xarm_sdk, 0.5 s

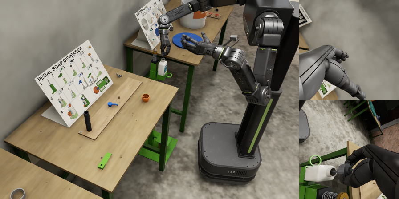R 566 -96 959, 25 15 -96, -54 84 -1, 26, tips 13 20 104, 20 58 105, 6 58 106, -8 36 47, -18 35 43. L 429 367 1350, 55 -82 16, -83 -56 -6, 81, tips 13 10 103, 18 -89 104, 3 -89 105, -11 -90 102, -24 -88 86. Base. Camera 512 1450 1934, 6 -74 -67, -99 -11 3
right.set_servo_cartesian([566.3, -96.1, 958.5, -179.4, 16.6, -147.4])
right.set_gripper_position(270)
right.move_thumb(13.3, 20.1, 104.2)
right.move_index(19.8, 58.3, 104.9)
right.move_middle(6.0, 58.2, 105.7)
right.move_ring(-8.4, 35.8, 47.3)
right.move_little(-18.3, 34.8, 42.9)
left.set_servo_cartesian([429.1, 366.9, 1349.9, -20.1, -80.1, 144.0])
left.set_gripper_position(850)
left.move_thumb(12.6, 10.3, 103.3)
left.move_index(17.8, -89.0, 104.3)
left.move_middle(3.3, -89.5, 105.3)
left.move_ring(-10.6, -90.1, 102.1)
left.move_little(-23.7, -87.9, 85.7)
base.move(0.0, 0.0, 0.0)

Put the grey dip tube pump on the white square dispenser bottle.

right.set_servo_cartesian([565.7, -96.4, 932.2, -179.2, 16.7, -147.4])
right.set_gripper_position(113)
right.move_thumb(14.3, 42.1, 97.2)
right.move_index(18.1, 47.2, 101.9)
right.move_middle(5.5, 47.2, 102.0)
right.move_ring(-8.5, 35.5, 47.5)
right.move_little(-18.0, 34.8, 42.9)
left.set_servo_cartesian([429.1, 367.0, 1349.9, -20.3, -80.1, 144.2])
base.move(0.0, -0.1, 0.0)
